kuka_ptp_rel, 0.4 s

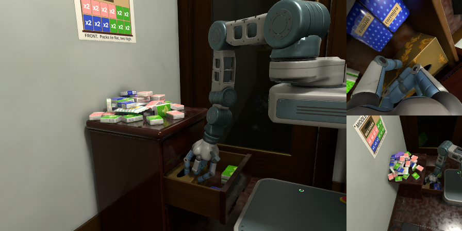R joints -72 103 82 103 -16 -18 -34, 444 59 336, 33 11 -94, 94 -4 33, 39, tips 0 -20 156, -23 0 97, 0 38 164, 15 0 129. Torso joints 354. Base. Camera 45 853 793, 52 -83 -23, -85 -52 -4

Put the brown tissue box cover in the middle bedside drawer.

GRIP(68.8)
SET_thumb({thumb_x 0.0, thumb_y -14.3, thumb_z 0.7})
SET_middle({middle_x 0.0, middle_y 5.6, middle_z -1.9})
